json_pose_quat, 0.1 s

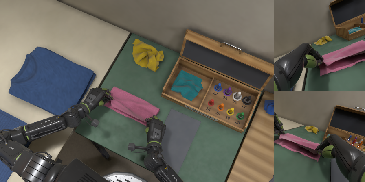R 436 22 883, 35 47 -81, 91 3 41, 0, tips 12 49 123, 22 51 126, 4 53 127, -13 47 122, -27 49 109. L 458 230 886, 42 -31 -85, -90 -7 -43, 0, tips 12 -43 124, 22 -49 125, 3 -52 127, -13 -47 122, -28 -49 109. Base. Camera 84 -174 2371, 29 19 -94, 45 -89 -4
{"right": {"position": [0.436, 0.022, 0.883], "rotation": [0.023, -0.627, -0.717, -0.305], "gripper": 0.000, "thumb": [0.012, 0.049, 0.123], "index": [0.022, 0.051, 0.126], "middle": [0.004, 0.053, 0.127], "ring": [-0.013, 0.047, 0.122], "little": [-0.027, 0.049, 0.109]}, "left": {"position": [0.458, 0.230, 0.886], "rotation": [0.043, -0.678, 0.682, -0.270], "gripper": 0.000, "thumb": [0.012, -0.043, 0.124], "index": [0.022, -0.049, 0.125], "middle": [0.003, -0.052, 0.127], "ring": [-0.013, -0.047, 0.122], "little": [-0.028, -0.049, 0.109]}, "base": [0.000, 0.000, 0.000]}

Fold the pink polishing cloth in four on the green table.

{"right": {"position": [0.433, 0.022, 0.878], "rotation": [0.021, -0.627, -0.715, -0.308], "thumb": [0.020, 0.080, 0.105], "index": [0.018, 0.028, 0.114], "middle": [0.005, 0.040, 0.120], "ring": [-0.013, 0.048, 0.122], "little": [-0.028, 0.049, 0.109]}, "left": {"position": [0.454, 0.231, 0.882], "rotation": [0.044, -0.678, 0.682, -0.272], "thumb": [0.020, -0.079, 0.104], "index": [0.018, -0.027, 0.115], "middle": [0.005, -0.040, 0.120], "little": [-0.028, -0.050, 0.109]}}
